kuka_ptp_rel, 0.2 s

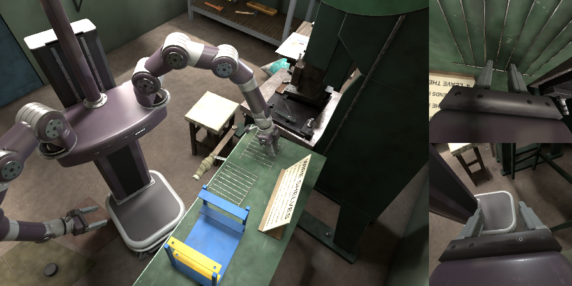R joints 64 96 18 85 32 38 -12, 154 -215 662, -4 82 -57, 100 5 0, 75. L joints 48 47 42 64 71 12 -95, 437 544 817, 40 16 -90, -37 93 0, 35. Torso joints 745. Base. Camera 835 -115 1786, -48 39 -79, 62 79 1

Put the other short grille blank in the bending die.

; hold
